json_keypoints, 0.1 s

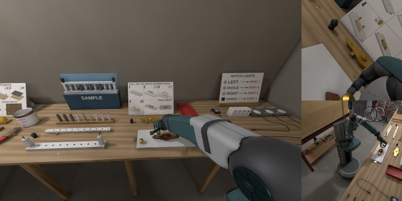R 496 244 905, 0 0 -100, 89 46 0, 15, tips 15 26 125, 15 68 125, 6 44 70. Base. Head 12 31. Camera 28 191 1451, 84 17 -52, 20 -98 0
{"arm": {"points": [496.1, 243.5, 1024.7, 480.5, 235.7, 904.7, 511.4, 251.6, 904.7], "thumb": [15.3, 26.4, 124.8], "index": [15.5, 67.9, 125.3], "middle": [6.3, 44.2, 70.4]}, "base": [0.0, 0.0, 0.000], "head": [0.201, 0.543]}

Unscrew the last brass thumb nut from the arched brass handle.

{"arm": {"points": [496.1, 243.5, 1024.7, 487.1, 239.1, 904.7, 504.8, 248.3, 904.7], "thumb": [15.1, 40.4, 121.8], "index": [17.1, 53.1, 122.3], "middle": [6.2, 44.3, 70.0]}, "base": [0.1, 0.0, 0.000], "head": [0.201, 0.545]}
